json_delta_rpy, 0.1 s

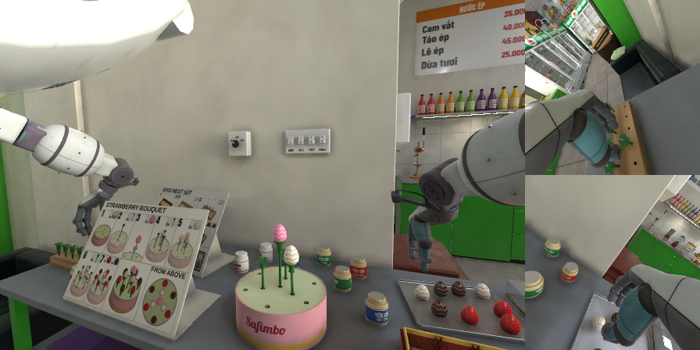R 798 -438 123, 1 1 -100, 100 0 1, 45, tips 21 25 153, 34 90 154, 9 91 155. L 664 659 132, -16 -5 -99, 26 -96 1, 31, tips 21 -32 153, 34 -84 155, 9 -84 155. Base. Camera 34 -296 417, 92 37 -9, 37 -93 -2

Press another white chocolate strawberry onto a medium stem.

{"right": {"position": {"x": 1.5, "y": -1.6, "z": -9.5}, "grip": 0.38}}
